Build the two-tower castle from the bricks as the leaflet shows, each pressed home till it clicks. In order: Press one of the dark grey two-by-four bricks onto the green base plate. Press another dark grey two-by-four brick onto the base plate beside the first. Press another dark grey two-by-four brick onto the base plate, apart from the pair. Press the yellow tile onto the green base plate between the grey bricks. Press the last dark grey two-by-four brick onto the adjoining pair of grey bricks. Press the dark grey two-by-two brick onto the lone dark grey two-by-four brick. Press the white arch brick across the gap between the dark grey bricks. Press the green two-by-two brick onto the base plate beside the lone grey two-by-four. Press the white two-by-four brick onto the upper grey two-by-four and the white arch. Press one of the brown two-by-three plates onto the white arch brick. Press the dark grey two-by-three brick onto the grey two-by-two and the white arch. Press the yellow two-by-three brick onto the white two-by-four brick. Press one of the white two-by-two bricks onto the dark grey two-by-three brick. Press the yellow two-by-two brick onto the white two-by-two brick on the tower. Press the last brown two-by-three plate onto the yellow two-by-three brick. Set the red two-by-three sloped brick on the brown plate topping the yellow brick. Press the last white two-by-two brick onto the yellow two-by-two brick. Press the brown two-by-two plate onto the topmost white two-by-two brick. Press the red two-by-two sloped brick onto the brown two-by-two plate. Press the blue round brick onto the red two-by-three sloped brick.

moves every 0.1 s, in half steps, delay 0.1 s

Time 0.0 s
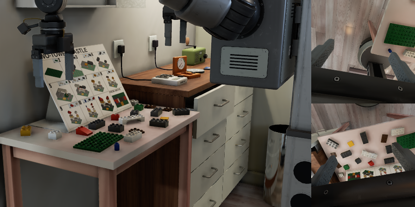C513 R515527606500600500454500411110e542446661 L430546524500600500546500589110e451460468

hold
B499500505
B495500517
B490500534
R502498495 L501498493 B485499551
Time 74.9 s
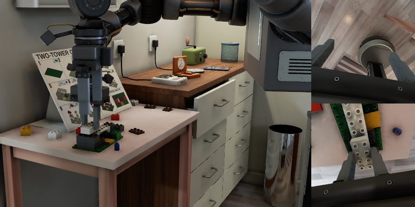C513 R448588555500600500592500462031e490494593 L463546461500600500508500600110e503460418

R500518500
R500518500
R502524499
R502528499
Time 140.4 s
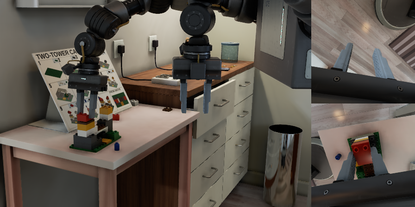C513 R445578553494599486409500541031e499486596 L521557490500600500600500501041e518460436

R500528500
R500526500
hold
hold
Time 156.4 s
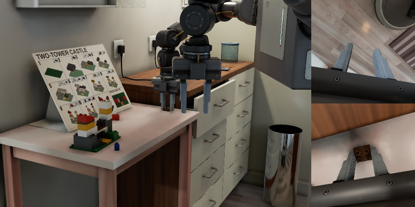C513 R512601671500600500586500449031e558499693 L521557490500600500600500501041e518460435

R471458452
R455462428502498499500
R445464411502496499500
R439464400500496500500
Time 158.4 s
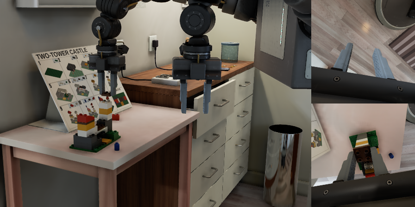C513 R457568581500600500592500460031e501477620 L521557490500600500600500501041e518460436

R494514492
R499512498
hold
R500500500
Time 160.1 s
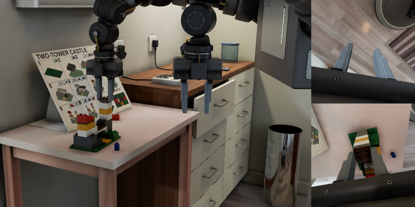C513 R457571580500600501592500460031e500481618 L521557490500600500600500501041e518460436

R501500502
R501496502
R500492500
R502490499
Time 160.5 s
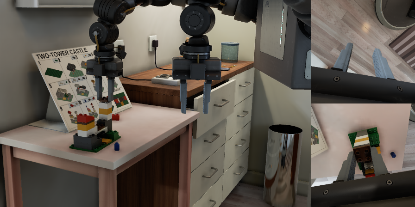C513 R457571581500600500592500460031e500480619 L520557490500600500600500501041e518460435

hold
hold
hold
hold
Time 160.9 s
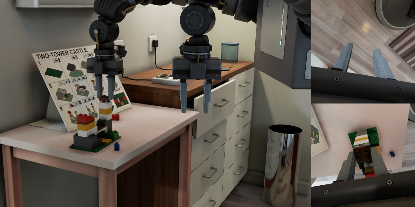C513 R457570581500600500592500460031e500480619 L521557490500600500600500501041e518460435

hold
R500506500
R499514503
R499518503
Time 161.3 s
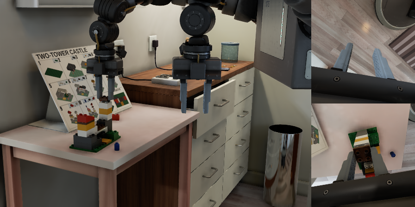C513 R457572581500600500592500460031e500480619 L521557490500600500600500501041e518460435

R500516500
R502518499
R502522499
R502522499
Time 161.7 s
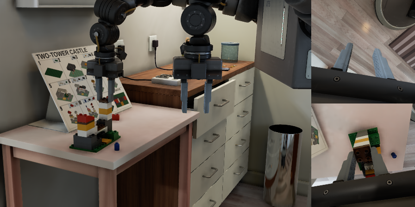C513 R457572581499600500592501460031e500481619 L521557490500600500600500501041e518460436

hold
hold
R500510500
R500502500499498498510
R500500500
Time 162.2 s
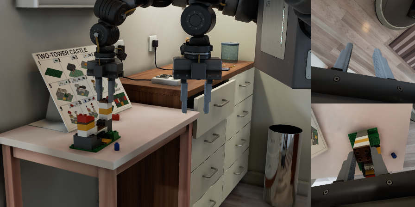C513 R457572581500600500592500460035e500481619 L521557490500600500600500501041e518460436

hold
hold
R503494501
R503478505
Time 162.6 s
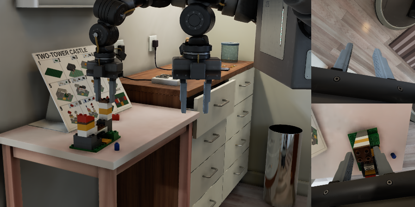C513 R457572581500600500592500461041e500481619 L521557490500600500600500501041e518460435

R508464516500498500500
R520476548500492500500e515472550
R535500583500486500500e522482580
R541526605500482500500
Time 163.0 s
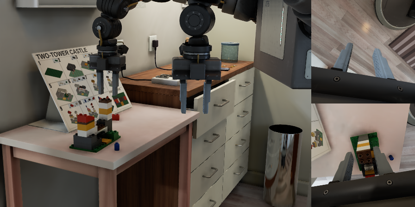C513 R461568590500600500594500466041e503476629 L521557490500600500600500501041e518460435

R535540612500478500500
R521546614499476498500
R503546614499476498500
R487548612500478500500
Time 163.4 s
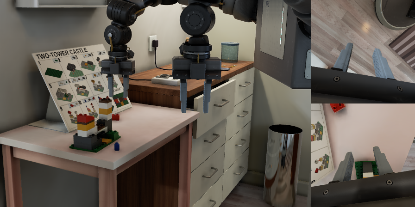C513 R466577614500600499598500482041e509481648 L521557490500600500600500501041e518460435

R476550609501478502500e514544540
R477554591503480501500e508548525
R482560568500484500500e503552516
R489554538500490500500e499548503
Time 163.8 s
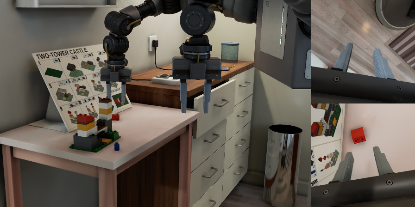C513 R461589633500600500600500496041e512490654 L521557490500600500600500501041e518460435

R494540516
R498520501501498502500
hold
hold
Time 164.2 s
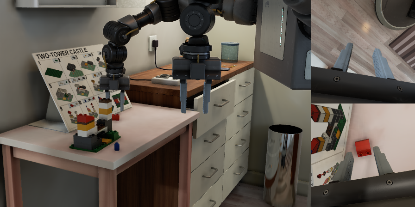C513 R460594635500600500600500499041e511495654 L521557490500600500600500501041e518460435

R500500500
R500502500
R500516500
R500532500
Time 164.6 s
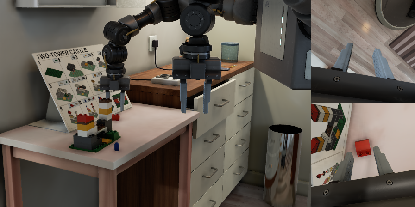C513 R460595635500600500600500498041e511496654 L521557490500600500600500501041e518460435

R500536500
R500530500502500499460
R499518498
R501508497500500500500
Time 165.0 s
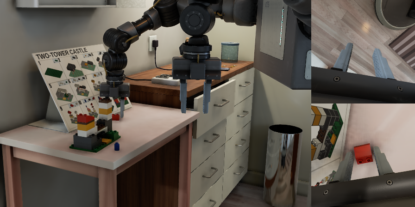C513 R460602635500600500600500498033e510500652 L521557490500600500600500501041e518460435

R500502500
hold
hold
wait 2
R501482497500496500500
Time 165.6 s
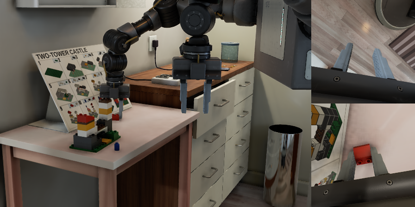C513 R460602635500600500600500498031e510500652 L521557490500600500600500501041e518460435

R501462493500488500500
R499448479500466500500
R499448465500444500500
R497450453500430500500
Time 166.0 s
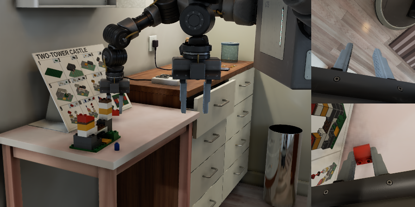C513 R460593631500600500598500522031e510493652 L521557490500600500600500501041e518460435

R496454449500424500500
R497458446500420500500
R498462448500422500500
R497466446500422500500e490480474
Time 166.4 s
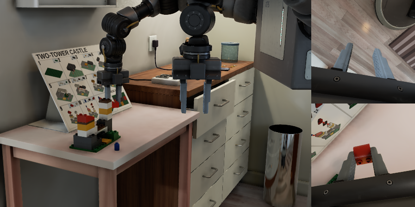C513 R460585622500600500576500565031e508485646 L521557490500600500600500501041e518460435

R495466447499420498500e489486472
R498468448499420498500
R497468451500422500500
R498468450500420500500
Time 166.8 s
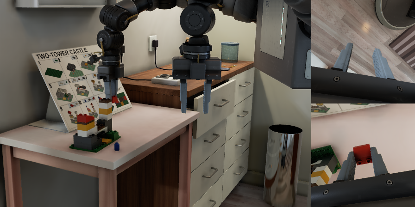C513 R459578611500600500528500596031e506480639 L521557490500600500600500501041e518460436

R498466448500420500500e491482467
R498466448500420500500e493480466
R496468449500422500500e494472459
R494468445500422500500e496466453
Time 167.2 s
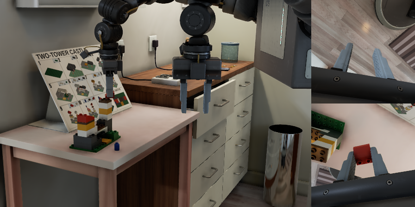C513 R458571600500600500470500595031e504475631 L521557490500600500600500501041e518460436

R497468442500422500500e494476454
R498472444500428500500e494486459
R498480448500436500500
R496490455500446500500
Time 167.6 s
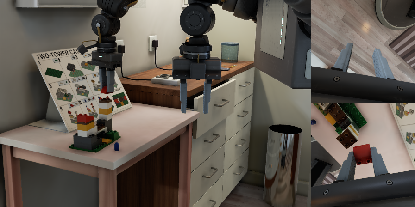C513 R457565588500600500425500566031e503471622 L521557490500600500600500501041e518460436

R497500461500456500500
R499512474498470501500
R501518488498480501500
R501516497
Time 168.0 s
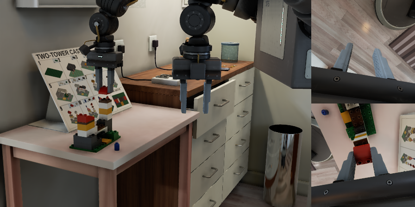C513 R457565581500600500409500542031e502471617 L521557490500600500600500501041e518460436

R500512500
hold
hold
hold
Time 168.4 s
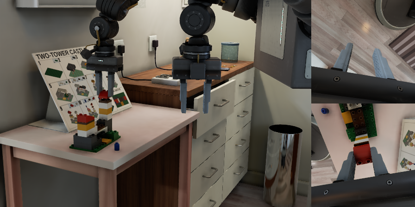C513 R457567581500600500408500540031e502472617 L521557490500600500600500501041e518460436

hold
R500508500502498499500
R500514500
R500516500
